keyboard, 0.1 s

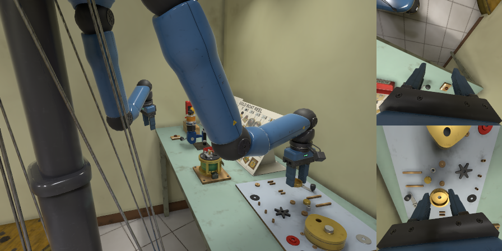R 370 430 697, 1 100 -1, -93 0 -37, 45. L -227 364 1198, 2 99 14, -59 -10 80, 64. Base. Camera 527, -1 30 96, 100 3 0

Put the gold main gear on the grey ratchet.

R> a17 r6 w15 q4 x4
